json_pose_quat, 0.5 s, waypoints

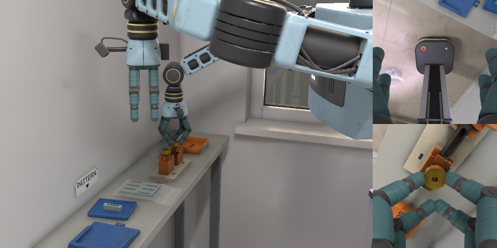R 396 -564 85, 0 1 -100, 98 20 0, 18, tips 19 -17 130, 19 17 130, -19 5 127, -19 -5 126. L 485 1 359, 0 0 -100, 0 -100 0, 112, tips 19 66 131, 19 -66 131, -19 -66 131, -19 66 131. Base. Camera 478 938 618, -8 -95 -30, -100 8 1
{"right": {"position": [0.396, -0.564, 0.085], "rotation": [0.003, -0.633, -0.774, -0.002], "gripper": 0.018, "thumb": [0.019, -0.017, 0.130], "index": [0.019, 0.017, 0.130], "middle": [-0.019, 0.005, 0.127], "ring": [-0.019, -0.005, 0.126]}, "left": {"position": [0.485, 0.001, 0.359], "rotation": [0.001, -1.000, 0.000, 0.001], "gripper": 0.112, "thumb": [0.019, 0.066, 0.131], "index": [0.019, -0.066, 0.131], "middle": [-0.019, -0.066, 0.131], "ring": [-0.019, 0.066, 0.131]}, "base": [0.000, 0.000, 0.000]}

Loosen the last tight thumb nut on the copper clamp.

{"right": {"position": [0.410, -0.544, 0.086], "rotation": [0.002, 0.009, -1.000, -0.001], "gripper": 0.003, "thumb": [0.019, 0.002, 0.122], "index": [0.019, -0.012, 0.115], "middle": [-0.019, -0.011, 0.117], "ring": [-0.019, 0.011, 0.117]}, "left": {"position": [0.485, 0.001, 0.360], "rotation": [0.000, -1.000, 0.000, 0.001]}}
